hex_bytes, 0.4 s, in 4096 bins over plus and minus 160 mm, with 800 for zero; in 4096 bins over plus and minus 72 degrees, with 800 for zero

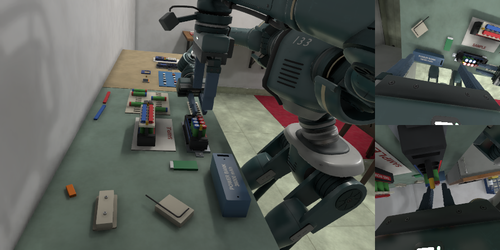R 75 326 741, 25 49 -83, 96 0 28, 22. L 51 178 499, 0 100 0, -12 0 99, 110. Base. Camera 417, 5 46 89, 99 -11 0

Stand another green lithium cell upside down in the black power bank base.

7357555F473E92A73ECCC800800800800800800000800800800
